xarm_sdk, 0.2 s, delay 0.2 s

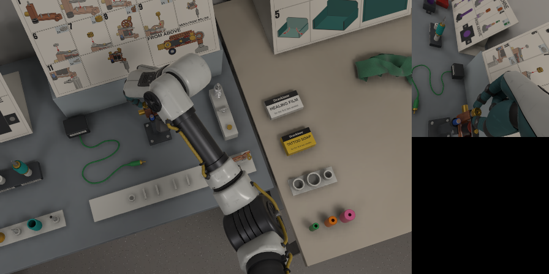R 580 -434 221, 0 0 -100, 91 40 0, 2, tips 10 35 125, 19 58 126, 7 45 69, -10 41 63, -22 41 56. Base. Camera 200 -209 1327, 19 -22 -96, -75 -66 0
arm.set_servo_cartesian([580.1, -434.2, 221.0, 179.9, 0.1, 113.8])
arm.set_gripper_position(14)
arm.move_thumb(10.5, 35.1, 124.6)
arm.move_index(19.1, 58.2, 125.6)
arm.move_middle(6.6, 45.3, 69.5)
arm.move_ring(-9.8, 40.8, 62.6)
arm.move_little(-22.0, 40.8, 55.9)
base.move(0.0, 0.0, 0.0)

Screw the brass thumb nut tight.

arm.set_servo_cartesian([580.0, -434.2, 220.9, 179.9, 0.1, 113.8])
arm.set_gripper_position(23)
arm.move_thumb(15.7, 32.8, 124.6)
arm.move_index(14.9, 61.3, 125.6)
arm.move_middle(6.6, 45.2, 69.5)
arm.move_ring(-9.8, 40.8, 61.7)
arm.move_little(-21.7, 40.8, 55.5)
base.move(0.0, -0.1, 0.0)
